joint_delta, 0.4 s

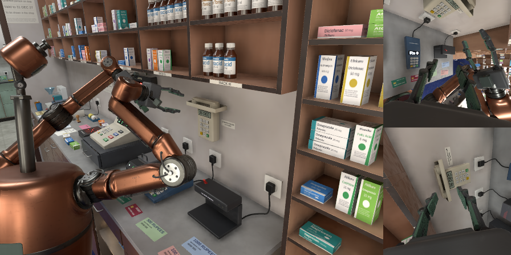R joints 110 124 -29 134 85 -110 -25, 380 -534 471, 72 -59 -37, -29 23 -93, 60. L joints 141 3 -49 22 -47 91 16, 412 -374 454, -34 -68 -65, -67 -31 67, 58. Torso joints 215. Camera -712 -743 737, 94 13 -33, 12 -99 -4

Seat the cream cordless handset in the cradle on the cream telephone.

done
